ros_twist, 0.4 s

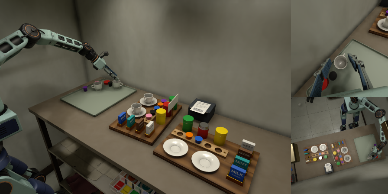R 809 75 877, 52 -39 -77, -60 -80 0, 67. Base. Camera -111 -863 1424, 71 51 -49, 58 -81 -1

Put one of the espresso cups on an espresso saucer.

twist: {linear: {x: -0.001, y: 0.002, z: -0.016}, angular: {x: -0.01, y: 0.01, z: -0.01}}
gripper: {position: 0.067}
cmd_vel: {linear: {x: 0.000, y: 0.000}, angular: {z: 0.000}}
